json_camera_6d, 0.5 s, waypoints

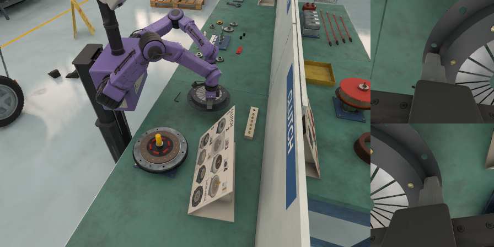R 134 -94 1198, 2 71 70, -4 70 -71, 0. L 146 -261 1355, 2 67 75, -4 75 -66, 0. Base. Camera 927, -2 -69 -73
{"right": {"position": [0.134, -0.094, 1.198], "rotation": [0.999, 0.018, -0.041, -0.041, 0.704, -0.709], "gripper": 0.000}, "left": {"position": [0.146, -0.261, 1.355], "rotation": [0.999, 0.014, -0.042, -0.038, 0.747, -0.664], "gripper": 0.000}, "base": [0.000, 0.000, 0.000]}

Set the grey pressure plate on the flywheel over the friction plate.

{"right": {"position": [0.110, -0.135, 1.201], "rotation": [0.995, 0.056, -0.084, -0.098, 0.733, -0.673], "gripper": 0.000}, "left": {"position": [0.132, -0.287, 1.344], "rotation": [0.995, 0.051, -0.082, -0.094, 0.718, -0.689], "gripper": 0.000}, "base": [0.000, 0.000, 0.000]}
